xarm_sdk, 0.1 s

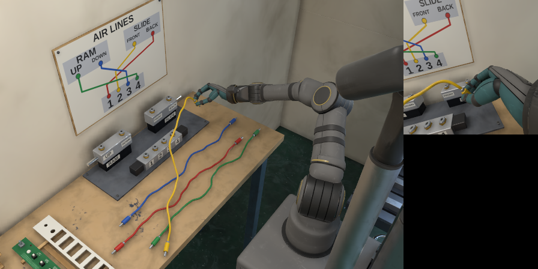R 609 -191 1000, 48 73 -48, 86 -48 13, 8, tips 12 28 104, 17 48 105, 4 49 105. Base. Camera -116 695 1900, 46 -57 -68, -78 -62 0
arm.set_servo_cartesian([609.2, -190.7, 1000.4, 164.7, -60.4, 74.1])
arm.set_gripper_position(87)
arm.move_thumb(12.1, 27.7, 104.5)
arm.move_index(16.8, 48.2, 105.5)
arm.move_middle(4.0, 49.1, 105.2)
base.move(0.0, 0.0, 0.0)

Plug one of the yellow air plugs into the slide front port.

arm.set_servo_cartesian([664.8, -165.7, 1011.7, 163.5, -76.2, 68.6])
arm.set_gripper_position(0)
arm.move_thumb(14.8, 46.8, 97.3)
arm.move_index(16.5, 35.3, 100.5)
arm.move_middle(4.1, 43.7, 102.8)
base.move(0.0, -0.1, 0.0)
